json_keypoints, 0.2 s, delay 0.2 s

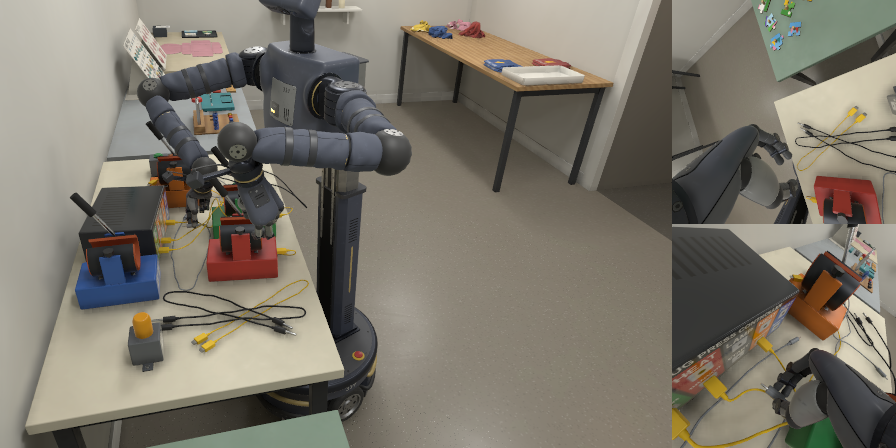R 380 -131 863, 20 15 -97, -25 -95 -20, 7, tips 14 33 124, 23 56 125, 6 54 125, -10 42 56, -22 41 51. L 440 373 1133, -23 -63 -74, 14 -78 61, 28, tips 15 -25 124, 24 -69 126, 6 -68 125, -10 -40 66, -22 -39 60. Base. Camera 895 1215 1711, -54 -66 -52, -79 62 4
{"right": {"points": [356.7, -148.9, 979.0, 383.8, -117.9, 865.5, 377.1, -143.1, 860.2], "thumb": [14.2, 33.2, 123.9], "index": [23.4, 55.5, 125.3], "middle": [6.4, 54.2, 125.5], "ring": [-9.8, 42.2, 56.2], "little": [-22.0, 41.3, 50.8]}, "left": {"points": [467.7, 447.9, 1222.4, 443.0, 353.9, 1148.0, 436.5, 391.2, 1118.5], "thumb": [14.8, -25.4, 124.5], "index": [24.1, -68.6, 125.9], "middle": [6.4, -68.2, 124.9], "ring": [-9.8, -40.4, 65.8], "little": [-21.6, -39.4, 59.8]}, "base": [0.0, 0.0, 0.000]}

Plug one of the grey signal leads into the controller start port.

{"right": {"points": [356.6, -148.9, 979.0, 382.9, -120.9, 864.8, 377.8, -140.1, 860.8], "thumb": [17.6, 52.8, 116.8], "index": [21.5, 45.7, 121.3], "middle": [5.1, 44.7, 120.9], "ring": [-9.8, 42.3, 56.0], "little": [-21.7, 41.3, 50.7]}, "left": {"points": [451.8, 403.3, 1214.7, 460.2, 314.3, 1131.1, 442.6, 350.3, 1104.8], "thumb": [14.8, -25.5, 124.5], "index": [24.1, -69.0, 126.0], "ring": [-9.7, -40.5, 65.7], "little": [-21.4, -39.4, 60.2]}}
